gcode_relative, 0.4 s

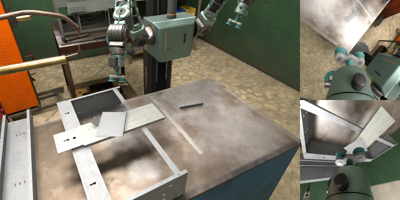R 584 -564 1032, 37 -23 -90, 70 71 11, 40. L 544 54 1162, -1 -37 -93, -89 -42 18, 40. Camera 1335 -775 1492, -73 35 -58, 43 90 0

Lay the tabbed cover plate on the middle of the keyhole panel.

T1 G91 G1 X-1.5 Y0.9 Z1.0 A-0.2 B-0.3 C0.0 S40.0
